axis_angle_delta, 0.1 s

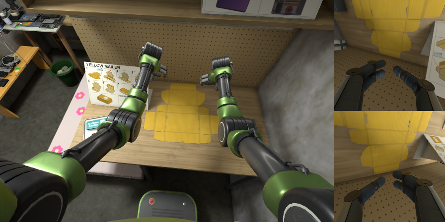R 762 -169 248, 30 41 -86, -17 91 38, 15, tips 0 -17 145, 12 15 146, -12 15 146. L 753 88 307, 33 -40 -86, 11 92 -39, 15, tips 0 17 145, 12 -16 146, -12 -16 146. Base. Camera 94 10 1001, 52 4 -85, 7 -100 0

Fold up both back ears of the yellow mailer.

right position: 0.5 -0.1 -0.4; rotation: 0.25 0.97 0.00 0.2; gripper: 1.6; thumb: 0.0 0.0 0.0; index: 0.0 0.0 0.0; middle: 0.0 0.0 0.0
left position: 0.5 -0.1 -0.3; rotation: 0.31 0.95 0.08 0.2; gripper: 1.6; thumb: 0.0 0.0 0.0; index: 0.0 -0.1 0.0; middle: 0.0 -0.1 0.0
base: -0.8 1.1 -1.4
